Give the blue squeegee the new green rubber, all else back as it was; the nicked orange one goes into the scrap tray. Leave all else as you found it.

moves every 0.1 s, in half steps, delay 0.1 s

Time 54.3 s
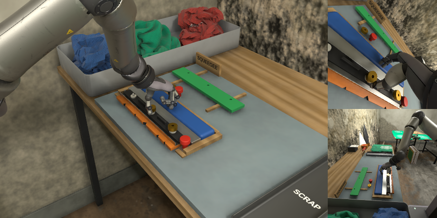C534 R496625443500600500590500543050t507503604i520565605m505566605r492534555e473526381

R502498530t505512501
R489498529t508511501
R478498523500498500500t511508501
R469500515t512503501
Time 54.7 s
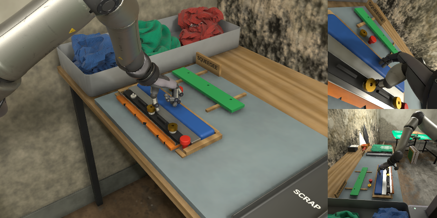C534 R498625446500600500590500544037t504515603i520565605m505566605r492534555e472526384

R466500504t511497501
R467502491t508493501
R473502479t505490501
R482502472t501487501e505502474
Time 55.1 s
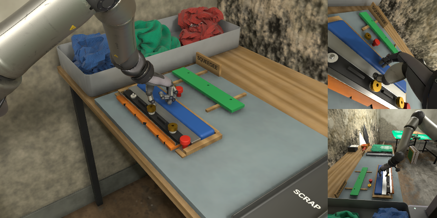C534 R494624448500600500589500545029t517524603i520565605m505566605r492534555e472525385

R495500470500498500500t497487501
R506500473t494488501
R519498480
R527498487t492496500
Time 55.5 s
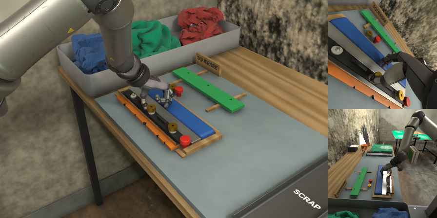C534 R492625444500600500589500545043t522510604i520565605m505566605r492534555e472526382

R527498495t490502500
Rt489507500
Rt490512500
Rt495514500
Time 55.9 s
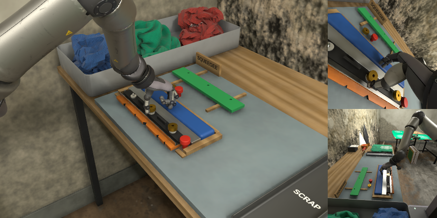C534 R495625442500600500589500546053t513500604i520565605m505566605r492534555e473526380

Rt499514499
Rt502511499
R500498503t504508499
R504498510t505506500
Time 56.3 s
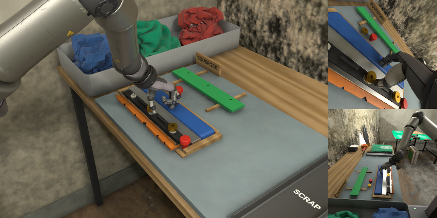C534 R496625442500600500589500546040t506513604i520565605m505566605r492534555e473526380

R510500518500498500500t506504500
R509500525t506501501
R502500530t507500501
R491500527t507498501
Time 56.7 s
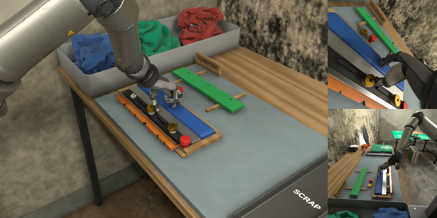C534 R497625444500600500589500546035t508518603i520565605m505566605r492534555e473526382

R481500523t507497501
R472500515t507494501
R468500505500498500500t506492501
R466500492t504490501
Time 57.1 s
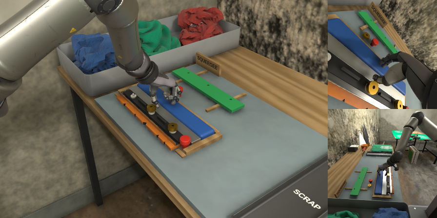C534 R496624448500600500588500547032t514521604i520565605m505566605r492534555e472526385

R470500482t501489501
R480500475t497489501
R491500472t494491500
R505498474t493495500
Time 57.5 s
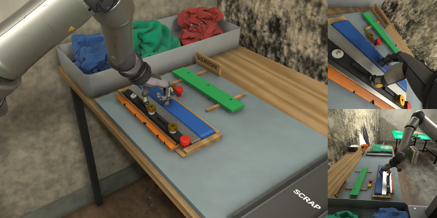C534 R492625447500600500588500547041t520512605i520565605m505566605r492534555e472525384

R514500477499498499500t492497500
R522500485t491501500
R527500495t492505500
R528498508500498500500t493508499
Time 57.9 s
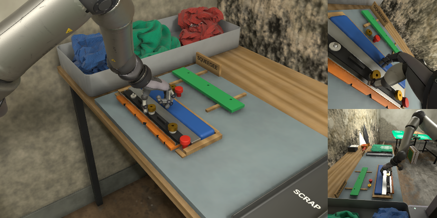C534 R493625443500600500588500548049t515504605i520565605m505566605r492534555e472525381

R527498518t496510499
R516498527t500512500
R506498531t504512500
R492498531501498499500t506510500
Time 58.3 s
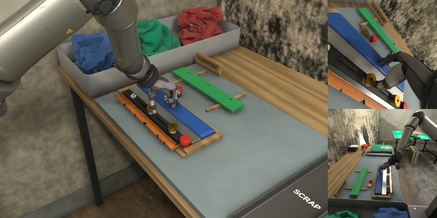C534 R497625444500600499587501548045t505508604i520565605m505566605r492534555e472526382

R481500526t509507500
R472500515t508501501
R469500504t507497501
R469500492t505494501
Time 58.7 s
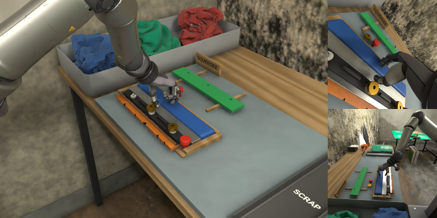C534 R496624448500600500587500549031t511522603i520565605m505566605r492534555e472526385

R473500482500498500500t502491501e504500484
R481500476t498490501e507500476
R492500470t495490501
R504500473t494493500
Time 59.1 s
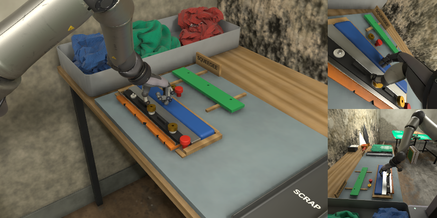C534 R492625447500600500587500550037t519516604i520565605m505566605r492534555e472525384

R516500477t492497500
R524500490500498500500t493502500
R528500499t494505500
R527498509t498507500
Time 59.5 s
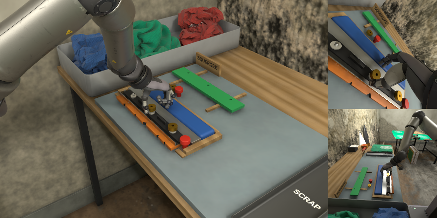C534 R493625443500600500587500550048t512505604i520565605m505566605r492534555e472525380

R522498521500498500500t501508500
R510498527t504508500
R501500531t505506500
R489500529t507504500
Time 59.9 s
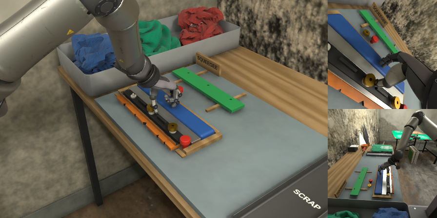C534 R497625445500600500586500551041t506512604i520565605m505566605r492534555e472526381

R481500523t507501500
R472500512499498499500t507497501
R468500502t505494501
R467500491t503492501
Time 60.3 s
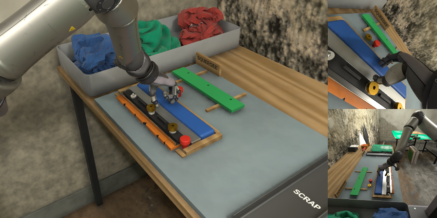C534 R496624449500600500586500552033t513520603i520565605m505566605r492534555e472526385

R471500481t500490501
R482500475t497490501
R492500473t495493500
R498500479500498500500t493496500
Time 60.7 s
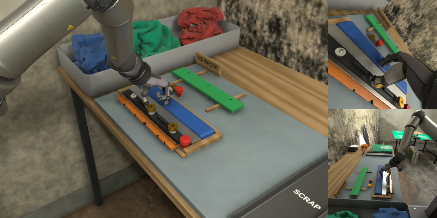C534 R491624447500600499585500552041t519512605i520565605m505566605r492534555e471525384

Rt493500500
Rt494503500
Rt496505500
Rt498506500
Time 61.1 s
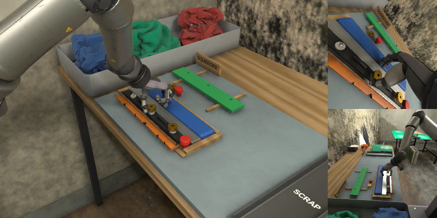C534 R491625444500600500585500553047t512506605i520565605m505566605r492534555e472525381

Rt500507500
Rt501508500
Rt501508500
R497498500500502500500t502509499
R490496496500504500500t502510499
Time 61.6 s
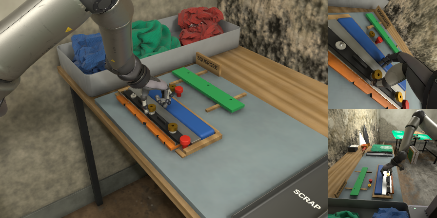C534 R491625444500600499585500553045t510508605i520565605m505566605r492534555e472525381

R484494493t502503500i500499500m500499500
R483494492501506499500t502505500i500497500m500497500r500500499
R484496493500506500500t502508499i499495500m500495499r500500497
R489498495500506500500t501513498i499491499m500491498
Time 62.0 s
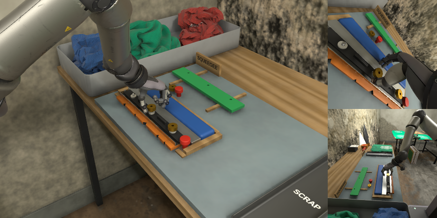C534 R490624443500600500586500551039t512513604i520564605m505565605r492534555e471524381

R494498497500506500500t501509499m500493499
R497498500t500499501i501496501m500497501r500500502e503504497
R500496503t500495501i501498501m500498502
Ri501498501m500497501
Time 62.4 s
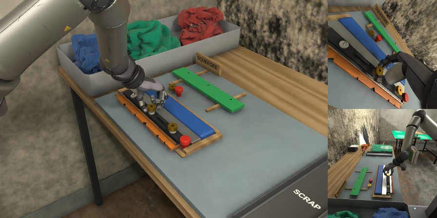C534 R488624442500600500588500548024t513521604i519557605m505557604r492534553e471524381

R499498501i500495500m500495500
Ri500494500m500494500
Ri500494500m500495500
Rt500503500i500498500m500499500
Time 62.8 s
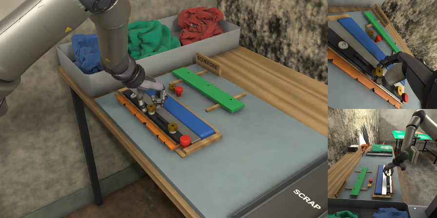C534 R489624442500600500588500548024t513516604i520553606m505553605r492534555e472524380

R497500500500488500500t500508499i499496498m500498498
R496498499500468500500t501514497i498494497m500495497r500500497
R497498500500450500500t501515497i498493497m500494497
R497496500500444500500t501513497
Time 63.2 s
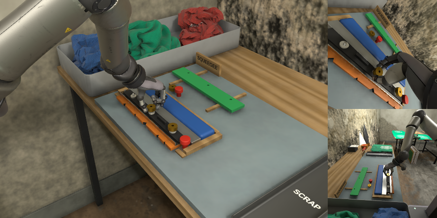C534 R489624442500600500585500553020t513519604i520552605m505552605r492534555e472524379

R497494500500446500500t501514497i499491497m499493497r500500498
R497490500500456500500r500500498
R497488500500468500500r500500498
R497486500t500509498i499494498m500495498r500500498
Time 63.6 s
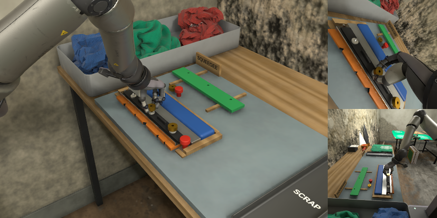C534 R488623442500600500565500576019t513520604i520552605m505552605r492534551e472523374

R499486501i499493498r500500498
Rt500510498r500500498
Rt500509498i499494499m500496499r500501498
hold
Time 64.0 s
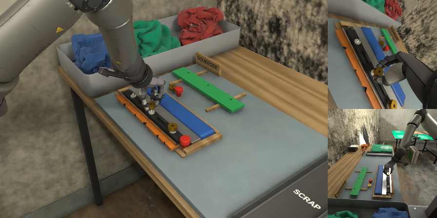C534 R488621442500600500559500581019t513519604i521551605m505552605r492534549e470521374

hold
R497494500
R500492500t501510498m500495498r499501499
R516492501500508500500
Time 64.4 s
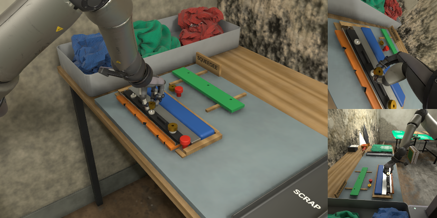C534 R488621442500600500559500580020t512519604i521551606m505552605r492535548e470521374

R535496501500518500500e500500508
R562498501500530500500e500502520
R585500501500542500500e499504533
R608498500499552499500e495502551
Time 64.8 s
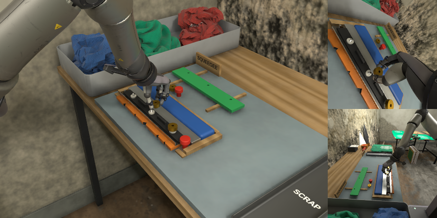C534 R493620442500600500566500575020t513519604i521551606m505552605r491536547e470521375

R622496500499560499500
R629496501499564499500
R630498503501562499500t501512497i498493497m500495498
R613514503501556499500t501514497i498492497m500494498
